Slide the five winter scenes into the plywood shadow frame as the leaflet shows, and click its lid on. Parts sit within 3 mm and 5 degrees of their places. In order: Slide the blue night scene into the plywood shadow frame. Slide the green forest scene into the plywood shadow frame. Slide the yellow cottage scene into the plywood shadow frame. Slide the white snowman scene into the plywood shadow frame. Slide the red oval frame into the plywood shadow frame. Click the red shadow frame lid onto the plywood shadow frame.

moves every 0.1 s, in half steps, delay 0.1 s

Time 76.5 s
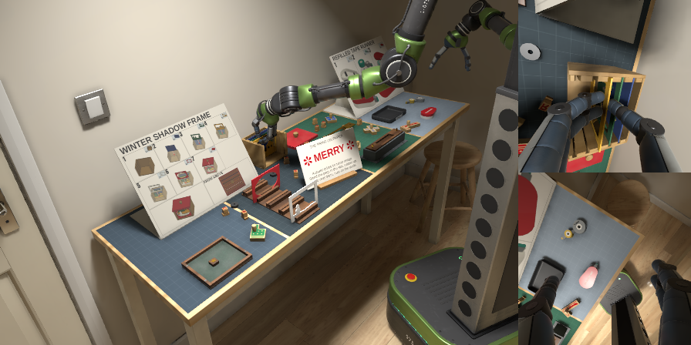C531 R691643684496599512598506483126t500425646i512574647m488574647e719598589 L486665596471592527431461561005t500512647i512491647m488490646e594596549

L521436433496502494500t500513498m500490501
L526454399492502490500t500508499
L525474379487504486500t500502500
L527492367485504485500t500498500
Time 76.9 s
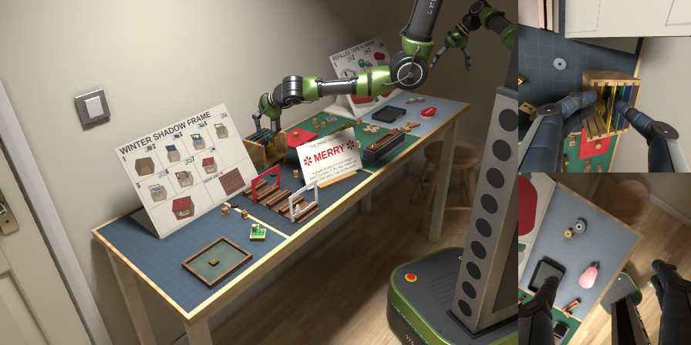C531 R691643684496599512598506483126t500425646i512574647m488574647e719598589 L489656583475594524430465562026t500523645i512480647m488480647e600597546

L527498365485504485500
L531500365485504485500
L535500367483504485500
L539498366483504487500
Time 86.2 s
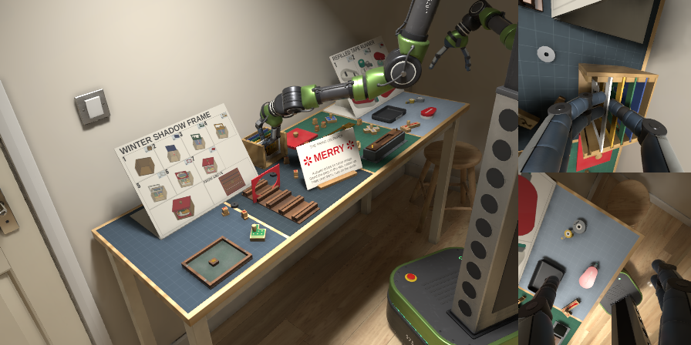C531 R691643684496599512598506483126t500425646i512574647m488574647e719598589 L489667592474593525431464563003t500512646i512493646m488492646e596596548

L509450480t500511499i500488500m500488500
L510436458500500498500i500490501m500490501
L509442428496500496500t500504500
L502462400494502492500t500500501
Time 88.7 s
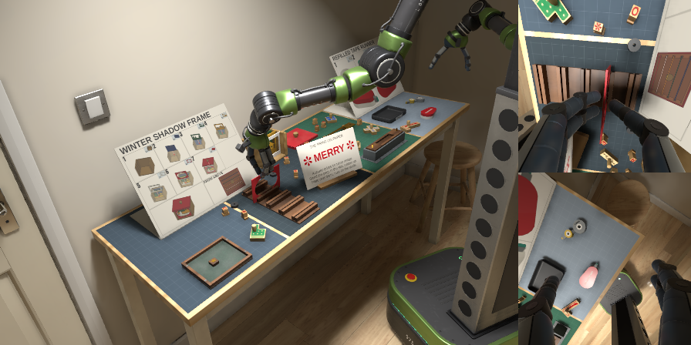C531 R691643684496599512598506483126t500425646i512574647m488574647e719598589 L485665532505600495431507572009t500513646i512487647m488487647e577590536

L498506496t500494500i500505500m500505500
Li500505500m500505500
L502494498t500499500i500501500m500501500
L502480498t500493496i500505497m500505497
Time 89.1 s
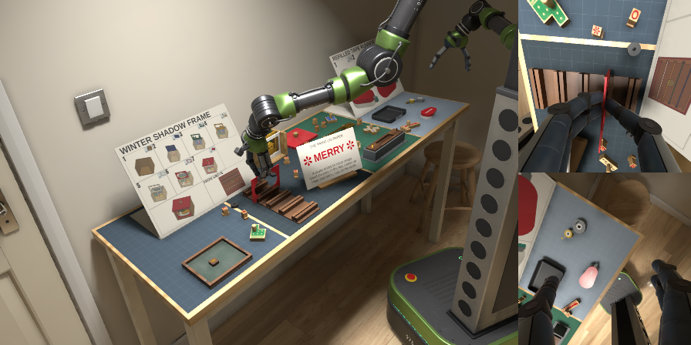C531 R691643684496599512598506483126t500425646i512574647m488574647e719598589 L484667531505600495431507572000t500508646i512491647m488491647e576589536

L502460498t500486492i500510495m500510495
L502430500t500482490i500514493m500513493
L504406506t500484491m500513494
L509390524t500485492
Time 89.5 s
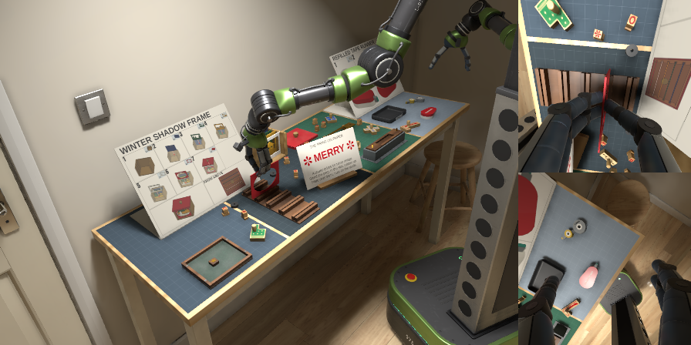C531 R691643684496599512598506483126t500425646i512574647m488574647e719598589 L483662531504600495431507572000t500506645i512492647m488492646e577590536

L512390544
L517410571500498498500
L520436595500496498500
L520464611500496498500
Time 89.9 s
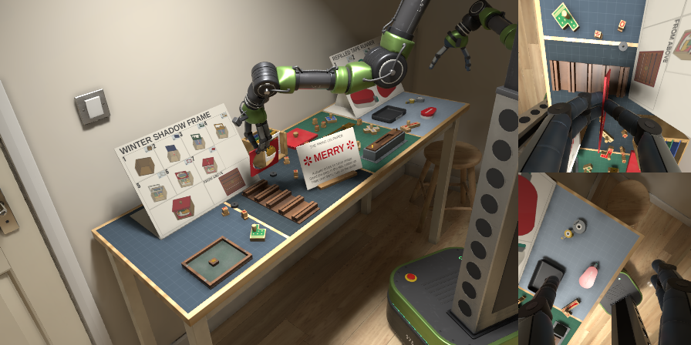C531 R691643684496599512598506483126t500425646i512574647m488574647e719598589 L485644537504600495431507572000t500506645i512492646m488492646e580591538

L523486619498496498500
L525498623
L525502625500496498500
L525504623500496498500
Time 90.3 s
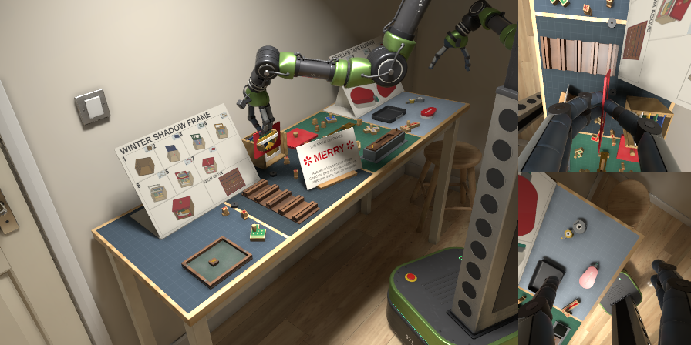C531 R691643684496599512598506483126t500425646i512574647m488574647e719598589 L488640558505600494429508570000t500506645i512492646m488492646e583592545

L523504621
L523504615500498500500
L520504607500498500500
L517504583
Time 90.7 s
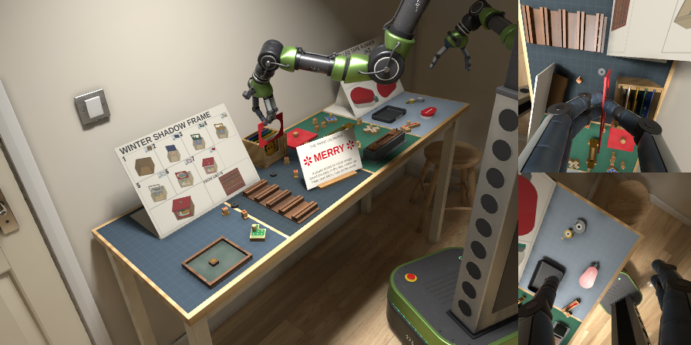C531 R691643684496599512598506483126t500425646i512574647m488574647e719598589 L492641579507600493428509569000t500506645i512492646m488492646e584593551

L512502560500498500500
L509498532
hold
hold
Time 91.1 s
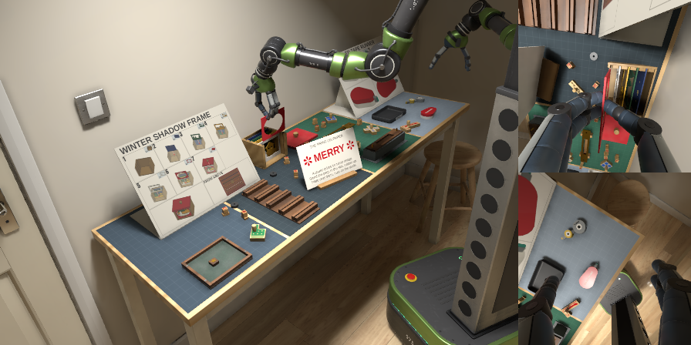C531 R691643684496599512598506483126t500425646i512574647m488574647e719598589 L494641592507599493427510568000t500506645i512492646m488492646e584592555

L502498498
hold
hold
L494500494500500498500
L488502488498500496500
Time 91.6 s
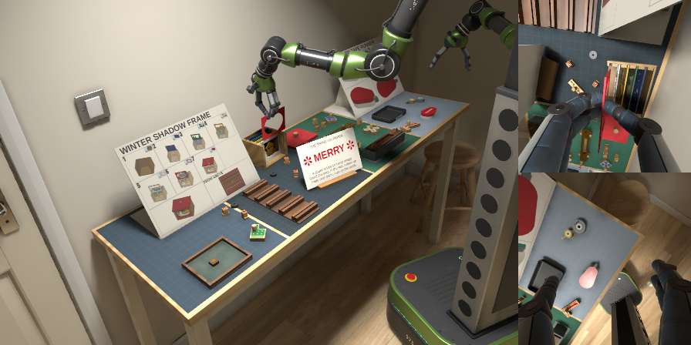C531 R691643684496599512598506483126t500425646i512574647m488574647e719598589 L494641592507600493427510568000t500506645i512492646m488492646e584592555

L485504487t500486493
L490506488498502498500
L496508494
L500508498
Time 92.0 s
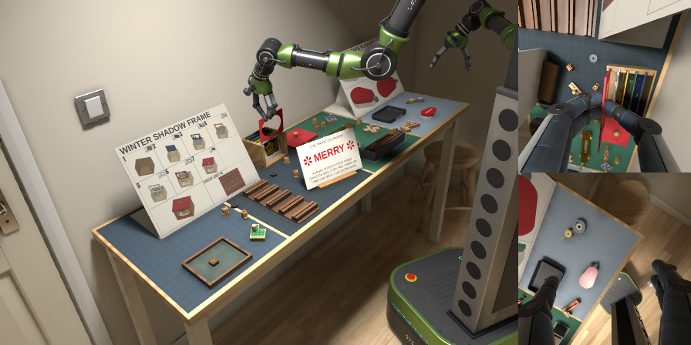C531 R691643684496599512598506483126t500425646i512574647m488574647e719598589 L492643590509599492428512568000t500506645i512492646m488492646e581591555

L502512500
L504514500
L504516500
L502516498
